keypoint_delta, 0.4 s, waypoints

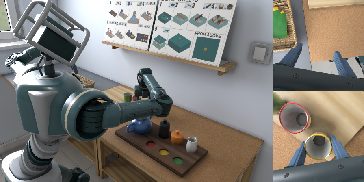R 47 577 1139, -2 98 21, 100 0 10, 55. L -376 407 1255, 24 97 11, 45 -1 -89, 77. Base. Camera 631, 0 40 92, 100 -1 0

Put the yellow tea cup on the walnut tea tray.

R499486500515500501489500499 L500500500500500500500500500 B500500500
